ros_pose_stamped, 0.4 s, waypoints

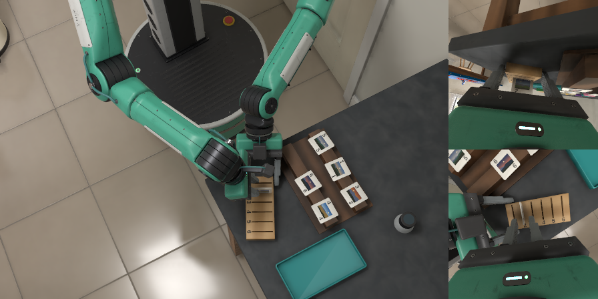R 711 -186 73, 20 32 -93, 85 -53 0, 24. L 690 -154 18, 61 -37 -70, 52 85 0, 76. Camera 1039 -405 1350, -33 15 -93, 52 85 -4
right_pose: {position: {x: 0.7106, y: -0.1856, z: 0.0728}, orientation: {x: -0.858, y: -0.478, z: -0.166, w: 0.092}}
right_gripper: {position: 0.0238}
left_pose: {position: {x: 0.6899, y: -0.1544, z: 0.0179}, orientation: {x: 0.249, y: 0.888, z: -0.105, w: 0.372}}
left_gripper: {position: 0.0756}

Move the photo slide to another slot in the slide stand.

right_pose: {position: {x: 0.7127, y: -0.2054, z: 0.1451}, orientation: {x: -0.858, y: -0.477, z: -0.168, w: 0.095}}
left_pose: {position: {x: 0.6787, y: -0.1476, z: 0.0296}, orientation: {x: 0.250, y: 0.887, z: -0.105, w: 0.374}}
left_gripper: {position: 0.0935}
